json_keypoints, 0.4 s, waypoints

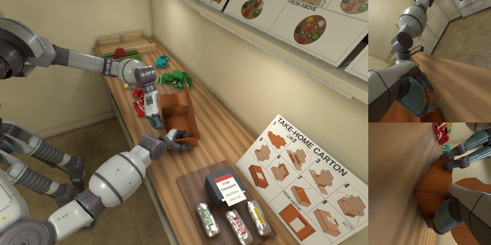R 817 -80 885, 78 4 -62, -4 100 0, 5, tips 17 52 151, 28 76 153, 6 78 152. L 673 40 927, 31 1 -95, -3 100 0, 24, tips 21 -37 153, 30 -80 155, 6 -83 156. Base. Camera 748 -696 1659, 5 71 -70, 100 -6 2
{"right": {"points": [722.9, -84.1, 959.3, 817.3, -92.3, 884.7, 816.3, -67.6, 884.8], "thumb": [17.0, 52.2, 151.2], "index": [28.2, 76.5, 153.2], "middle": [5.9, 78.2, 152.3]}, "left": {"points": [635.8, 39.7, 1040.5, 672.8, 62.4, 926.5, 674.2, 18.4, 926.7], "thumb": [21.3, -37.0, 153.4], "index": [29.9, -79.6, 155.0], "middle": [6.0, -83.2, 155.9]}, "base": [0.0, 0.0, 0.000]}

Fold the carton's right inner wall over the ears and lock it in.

{"right": {"points": [715.2, -92.2, 924.1, 815.9, -89.3, 858.1, 813.3, -69.5, 858.1], "thumb": [24.3, 75.6, 141.4], "index": [29.0, 63.7, 149.0], "middle": [6.3, 77.2, 151.3]}, "left": {"points": [641.8, 39.6, 1037.6, 678.4, 62.6, 923.6, 680.0, 19.0, 923.7], "thumb": [21.2, -36.6, 152.9], "index": [29.9, -79.5, 155.0], "middle": [5.0, -82.7, 156.0]}, "base": [-0.2, -0.1, 0.000]}
